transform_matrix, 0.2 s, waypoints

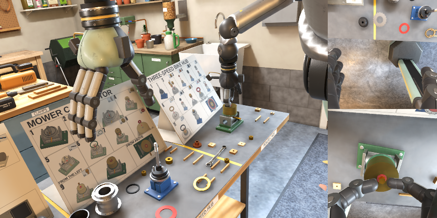R 545 -260 103, 1 -6 -100, 30 -95 6, 13, tips 0 -16 129, 23 101 131, 0 14 131, -23 102 129. L 386 398 360, -1 0 -100, 0 -100 0, 126, tips 0 76 145, 23 -74 147, 0 -74 147, -23 -74 147. Base. Camera 23 641 535, 66 -65 -39, -73 -68 -11
right matrix: 0.954 0.299 0.014 0.545 0.300 -0.952 -0.060 -0.260 -0.004 0.062 -0.998 0.103; gripper: 0.013; thumb: 0.000 -0.016 0.129; index: 0.023 0.101 0.131; middle: 0.000 0.014 0.131; ring: -0.023 0.102 0.129
left matrix: 1.000 -0.003 -0.008 0.386 -0.003 -1.000 0.004 0.398 -0.008 -0.004 -1.000 0.360; gripper: 0.126; thumb: 0.000 0.076 0.145; index: 0.023 -0.074 0.147; middle: 0.000 -0.074 0.147; ring: -0.023 -0.074 0.147
base: 0.000 0.000 0.000

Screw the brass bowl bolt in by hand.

right matrix: 0.953 0.301 0.013 0.545 0.301 -0.952 -0.061 -0.259 -0.006 0.062 -0.998 0.103; index: 0.023 0.104 0.128; middle: 0.000 0.015 0.131
left matrix: 1.000 -0.003 -0.008 0.386 -0.003 -1.000 0.005 0.398 -0.008 -0.005 -1.000 0.360
